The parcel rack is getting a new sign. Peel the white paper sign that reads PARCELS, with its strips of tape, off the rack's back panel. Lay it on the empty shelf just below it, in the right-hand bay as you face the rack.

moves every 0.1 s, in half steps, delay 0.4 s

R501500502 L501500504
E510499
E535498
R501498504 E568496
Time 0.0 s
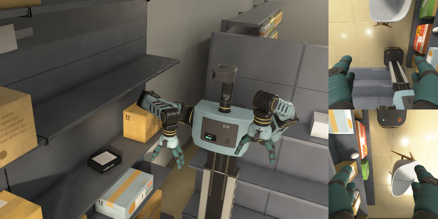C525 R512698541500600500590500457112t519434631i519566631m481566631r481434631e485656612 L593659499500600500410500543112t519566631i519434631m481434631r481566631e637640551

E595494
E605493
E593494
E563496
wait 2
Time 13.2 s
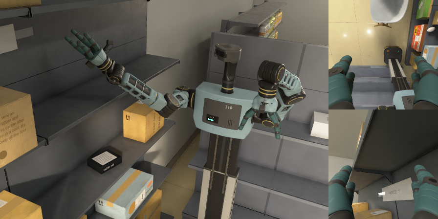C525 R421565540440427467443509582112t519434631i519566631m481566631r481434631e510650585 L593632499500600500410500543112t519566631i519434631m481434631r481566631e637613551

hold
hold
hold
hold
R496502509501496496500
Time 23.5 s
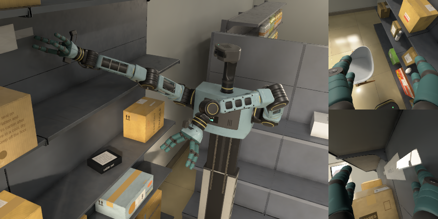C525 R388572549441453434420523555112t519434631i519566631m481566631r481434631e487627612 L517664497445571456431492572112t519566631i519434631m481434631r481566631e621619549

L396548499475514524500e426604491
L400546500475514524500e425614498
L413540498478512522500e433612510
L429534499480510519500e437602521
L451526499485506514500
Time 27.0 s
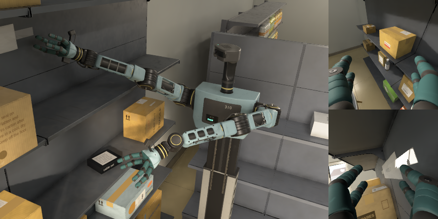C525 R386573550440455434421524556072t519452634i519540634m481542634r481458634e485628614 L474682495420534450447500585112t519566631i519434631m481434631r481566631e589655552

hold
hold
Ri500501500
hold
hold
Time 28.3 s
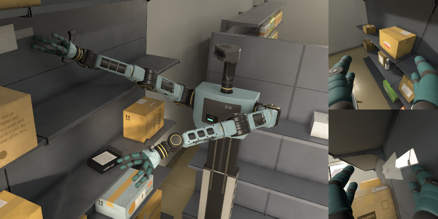C525 R387572550441454434420523556108t519438631i519562631m481562631r481438631e485628614 L474682495420534450447500585112t519566631i519434631m481434631r481566631e589655552

R508498503
R506498503
R503498505
R503498507498500500500
hold
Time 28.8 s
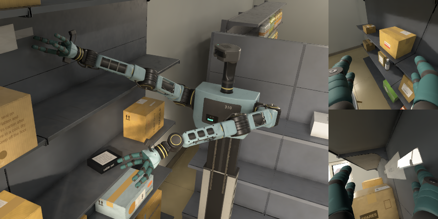C525 R388572549443454432419522554112t519434631i519566631m481566631r481434631e486628613 L474682495420534450447500585112t519566631i519434631m481434631r481566631e589655552

hold
R508500503
hold
hold
hold
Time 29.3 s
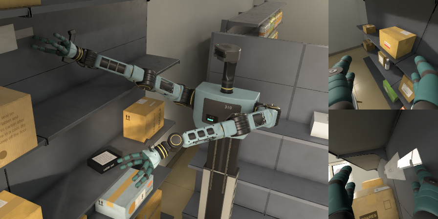C525 R387572549443454432419523554112t519434631i519565631m481566631r481434631e483629615 L474682495420534450447500585112t519566631i519434631m481434631r481566631e589655552

Ri500501500
Ri500502500
hold
Ri500502499
R507498505
hold
R509496506i500502499
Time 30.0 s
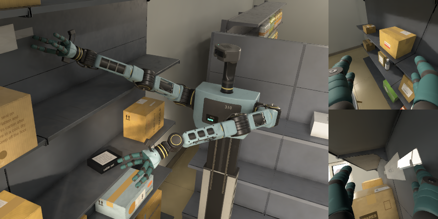C525 R387572549443454432419523554112t519434631i519565632m481566631r481434631e482630616 L474682495420534450447500585112t519566631i519434631m481434631r481566631e589655552

R509496506i500503498
R511494506i500504498
Re483512517
R511494508
Ri500503499
R507500505500500500500i500501500
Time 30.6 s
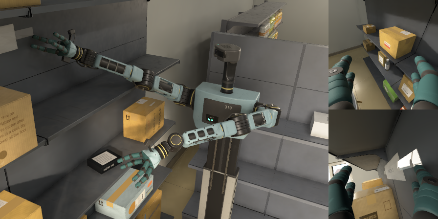C525 R387571549442454432419523554112t519434631i519565631m481566631r481434631e481630617 L474682495420534450447500585112t519566631i519434631m481434631r481566631e589655552

Ri500500501
R508502503i500501500
Ri500501500
hold
hold
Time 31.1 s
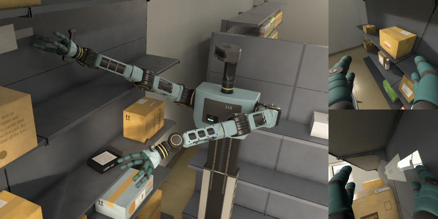C525 R387571549442454433419523554112t519434631i519566631m481566631r481434631e480631618 L474682495420534450447500585112t519566631i519434631m481434631r481566631e589655552

R508504503500498502500
R512508502499498504500
R514510503
R516510501i500502499
R516506503502500500500i500501499
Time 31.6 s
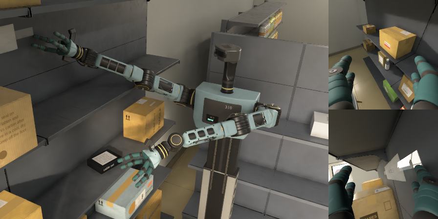C525 R387571549442454433419523554112t519434631i519566631m481566631r481434631e481630618 L474682495420534450447500585112t519566631i519434631m481434631r481566631e589655552

hold
Ri500499500
hold
hold
hold
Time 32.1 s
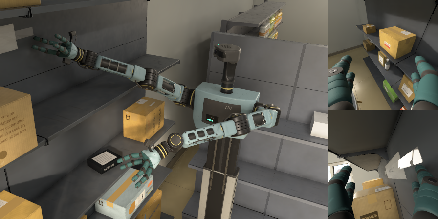C525 R388573549443453432418522553112t519434631i519567631m481566631r481434631e487627612 L474683495420534450447500585112t519566631i519434631m481434631r481566631e589655552

hold
hold
hold
R509498504
hold
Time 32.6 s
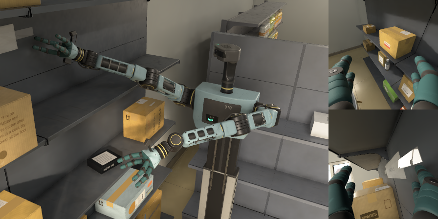C525 R388573549443454432418522553112t519434631i519566631m481566631r481434631e487627612 L474682495420534450447500585112t519566631i519434631m481434631r481566631e589655552

R510498502
hold
hold
hold
hold
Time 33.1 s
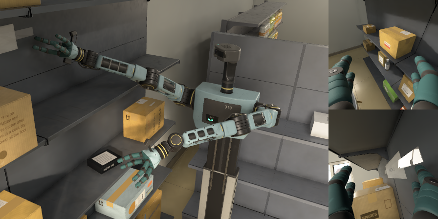C525 R389573549443454432418522553112t519434631i519566631m481566631r481434631e488627612 L474682495420534450447500585112t519566631i519434631m481434631r481566631e589655552

R505500505
Re494496513
Re495490517
Re494488521
R509498504500500500500e492492521
Re493496517
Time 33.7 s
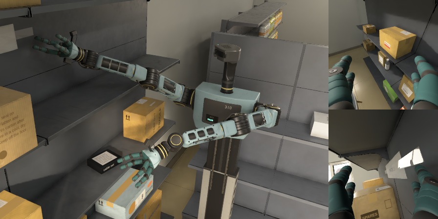C525 R389573549443454432418522553112t519434631i519566631m481566631r481434631e488627612 L474682495420534450447500585112t519566631i519434631m481434631r481566631e589655552

hold
hold
R508500501
hold
hold
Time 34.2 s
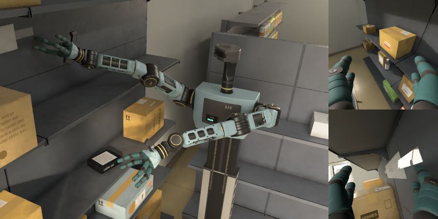C525 R389573549443453432418522553112t519434631i519566631m481566631r481434631e487624615 L474682495420534450447500585112t519566631i519434631m481434631r481566631e589655552

hold
R506498503
R504496503
R501496504500502500500
R501496504
R504496503
R504496503
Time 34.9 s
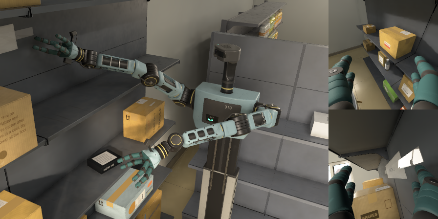C525 R389573549443454432418522553112t519434631i519566631m481566631r481434631e487623616 L474682495420534450447500585112t519566631i519434631m481434631r481566631e589655552

hold
R505496505
hold
hold
hold
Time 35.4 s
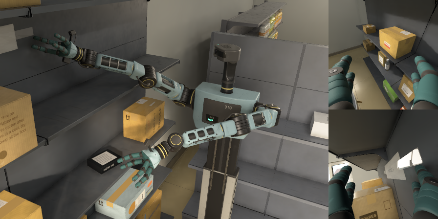C525 R388572549442454433419522554112t519434631i519566631m481566631r481434631e485626617 L474682495420534450447500585112t519566631i519434631m481434631r481566631e589655552

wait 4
R507500505
hold
hold
Ri500501500
hold
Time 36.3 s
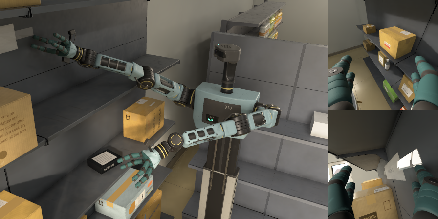C525 R387572549443454433419522554112t519434631i519566631m481566631r481434631e482628617 L474682495420534450447500585112t519566631i519434631m481434631r481566631e589655552

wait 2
R509498506i500502499
R509496506
hold
R509496506
R509496506i500503499
hold
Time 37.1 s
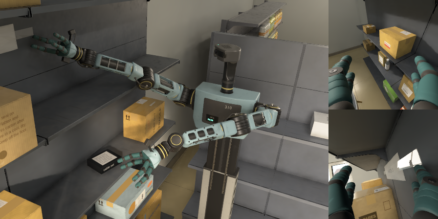C525 R387572549442454433419522554112t519434631i519565631m481566631r481434631e482629618 L474682495420534450447500585112t519566631i519434631m481434631r481566631e589655552

hold
hold
R508498510
hold
hold
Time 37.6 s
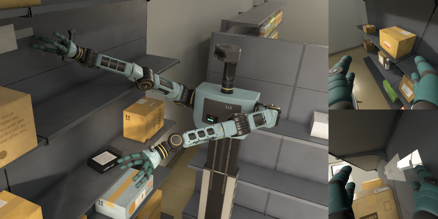C525 R387571549442454433419523554112t519434631i519566631m481566631r481434631e481629618 L474682495420534450447500585112t519566631i519434631m481434631r481566631e589655552

hold
R511496506500498502500
hold
R513496504501500504500
R514496503503502507500
R514498501508502510500i500501500
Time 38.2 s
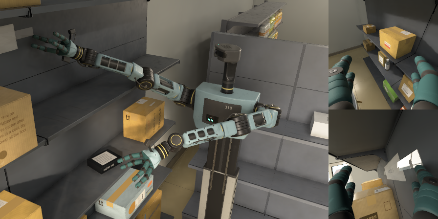C525 R387571549442454433419523554112t519434631i519566631m481566631r481434631e482629618 L474682495420534450447500585112t519566631i519434631m481434631r481566631e589655552

R514498501512504510500
R514500501514506511500i500499501
R514502503516506513500i500497501
R516504503518506513500i500495502
R518506501520506514500i500493503
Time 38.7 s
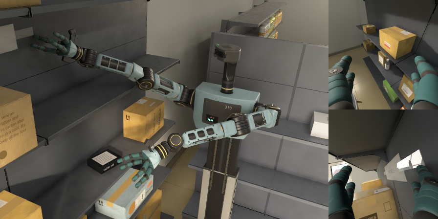C525 R388571548442454433419522555112t519434631i519569630m481566631r481434631e482629618 L474682495420534450447500585112t519566631i519434631m481434631r481566631e589655552

R520506500520506514500i500493503
R520504500520506514500i500492503
R520502502514506513500i500491503
R520498502i500490504
Ri500489504 L513498506
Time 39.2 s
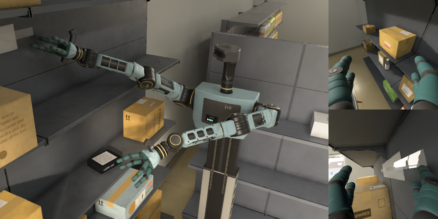C525 R387573547440457432422511561112t519434631i519571629m481566631r481434631e484627616 L473683495420534450447500585112t519566631i519434631m481434631r481566631e589655552

Ri500488504
Ri500487505
Ri500487505
R517494505505498505500i500486505
Ri500486505
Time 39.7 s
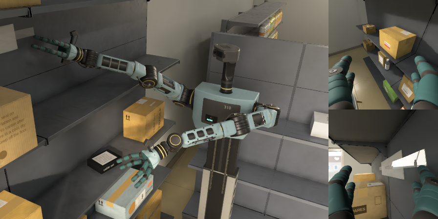C525 R388574546440459431424505564112t519434631i519570629m481566631r481434631e487625615 L473683495420534450447500585112t519566631i519434631m481434631r481566631e589655552

Ri500485505
R518494503
Ri500484505
Ri500484506
Ri500483506 L513498504
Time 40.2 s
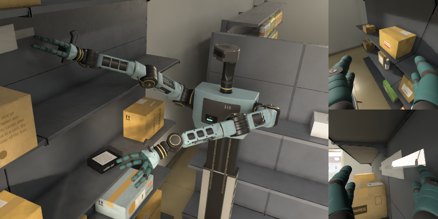C525 R388574546440459432423506564112t519434631i519569630m481566631r481434631e487625615 L473683495420534450447500585112t519566631i519434631m481434631r481566631e589655552

R518500501512502510500i500483506
R518504499518504515500i500482506
R519508497523506518500
R519508497525506519500i500482505
R519510495529508520500
R517512495531512520500
R513514494534514523500i500490503
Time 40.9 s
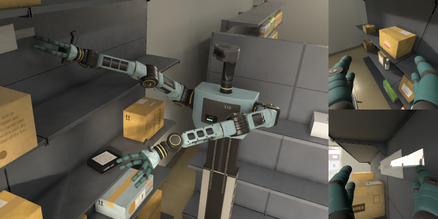C525 R388575546439460432425501566112t519434631i519567631m481566631r481434631e488624614 L473683495420534450447500585112t519566631i519434631m481434631r481566631e589655552

R509518496535514521500i500496501
R506512499527510517500i500499500
Ri500502499
Ri500505499
R507500505i500507498
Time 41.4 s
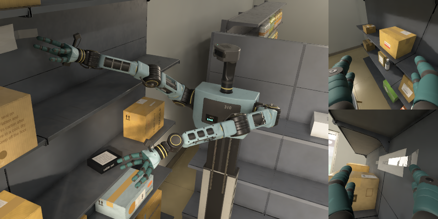C525 R389578544437466431432481571106t519434631i519556634m481566631r481434631e491623611 L474683495420534450447500585112t519566631i519434631m481434631r481566631e589655552

Ri500508498
Ri500508498
Ri500507498
Ri500506498
Ri500505498 L511496506
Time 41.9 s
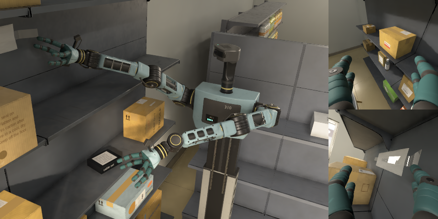C525 R388580544436469430436471571109t519434631i519559633m481566631r481434631e491624611 L473683495420534450447500585112t519566631i519434631m481434631r481566631e589655552

hold
R507500505509504506500i500504498
R505506505516508511500
R503508505522512514500
R504510503524512515500
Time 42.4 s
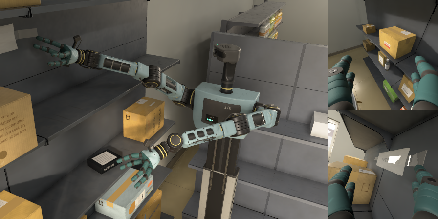C525 R388580544436469430436471571112t519434631i519566632m481566631r481434631e491624611 L473683495420534450447500585112t519566631i519434631m481434631r481566631e589655552

R504506503518510511500i500502499
R504504501513506508500i500501499
R506500499507504505500
R507500497
R507498497i500500501
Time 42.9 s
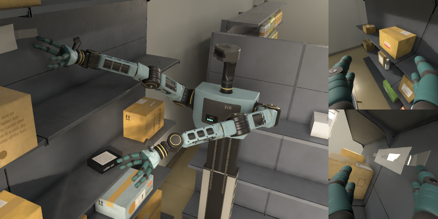C525 R387582544434473430443459571112t519434631i519568631m481566631r481434631e491624610 L473682495420534450447500585112t519566631i519434631m481434631r481566631e589655552

R505498497i500499501
hold
R507498497i500496502
Ri500495502
Ri500493503
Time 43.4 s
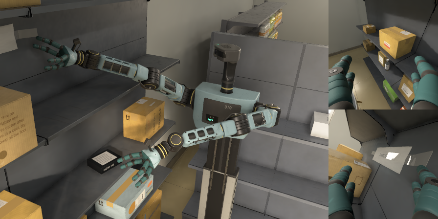C525 R386582544432473432446456572112t519434631i519570630m481566631r481434631e489626610 L474682496420534450447500585112t519566631i519434631m481434631r481566631e589655552

Ri500492503
Ri500490504
Ri500489504
Ri500488505
Ri500488505
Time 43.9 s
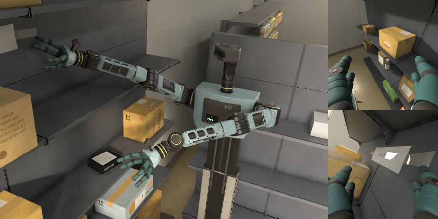C525 R385582544431472433447457573112t519434631i519572629m481566631r481434631e486628612 L474682496420534450447500585112t519566631i519434631m481434631r481566631e589655552

Ri500488505
hold
Ri500488504
R510500500
R512500502i500489504
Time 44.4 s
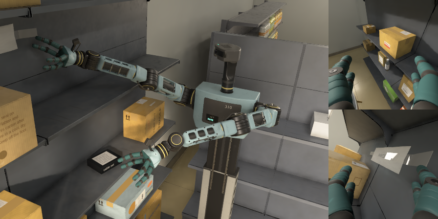C525 R385582544431472434447457573112t519434631i519569630m481566631r481434631e486628612 L474682496420534450447500585112t519566631i519434631m481434631r481566631e589656552

R514502503i500489504
R516502503508494499500
R513502504
R511502506i500494502
hold
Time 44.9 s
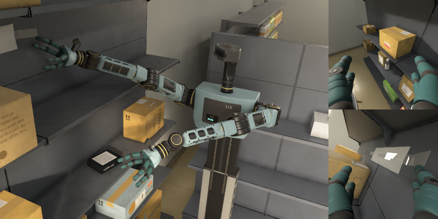C525 R385582544431472433447456573112t519434631i519565631m481566631r481434631e487628611 L474682496420534450447500585112t519566631i519434631m481434631r481566631e589656552

R506504509i500499501
Ri500501500 L507498505
Ri500502499
Ri500502499
Ri500503499
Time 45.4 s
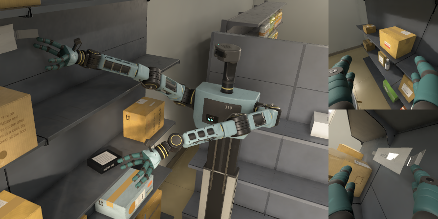C525 R387582544432474431446454571109t519434631i519559634m481566631r481434631e490625610 L474682495420534450447500585112t519566631i519434631m481434631r481566631e589656552

Ri500504498
R508498503i500504498
hold
hold
L507498505
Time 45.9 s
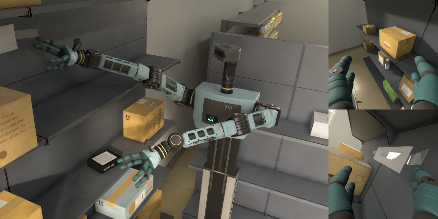C525 R387583544433474431446454570112t519434631i519563633m481566631r481434631e491625610 L474683495420534450447500585112t519566631i519434631m481434631r481566631e589655552

hold
R506500501
R504500501
R504500499
R504498499
R504498499
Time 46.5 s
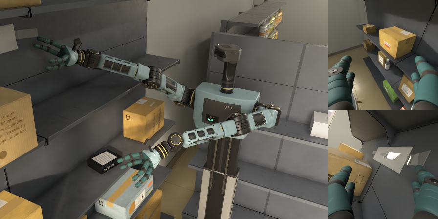C525 R387583544433474431446454570112t519434631i519566631m481566631r481434631e491625610 L474682495420534450447500585112t519566631i519434631m481434631r481566631e589655552

R504498499
R504500501
R504500501
hold
hold
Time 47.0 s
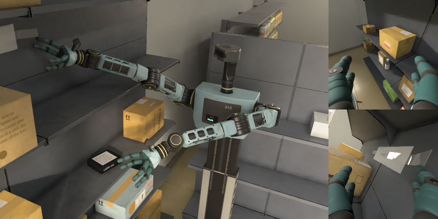C525 R386583544432474431445454570112t519434631i519566631m481566631r481434631e488626611 L474682495420534450447500585112t519566631i519434631m481434631r481566631e589655552

Ri500499501
hold
hold
Ri500497502
hold
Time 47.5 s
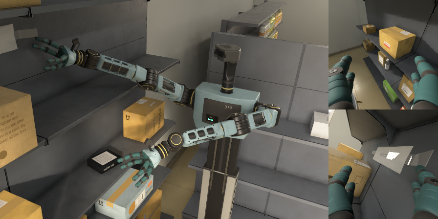C525 R385583543432474431446455571112t519434631i519567630m481566631r481434631e486628612 L474682496420534450447500585112t519566631i519434631m481434631r481566631e589655552

Ri500496502
hold
R510500502
R512500500
R514498499502498500500i500497501
R517496497500496500500
R518496493i500497500
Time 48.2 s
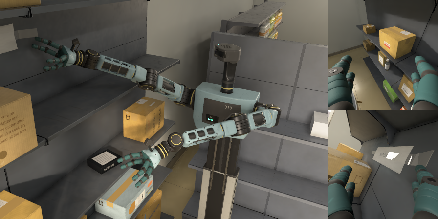C525 R385583543432474432446455571112t519434631i519567631m481566631r481434631e486628612 L474682496420534450447500585112t519566631i519434631m481434631r481566631e589655552

R520496491498494498500
R520496489
R518496491500494500500i500499500
R518496493i500500499
R517496497i500501500
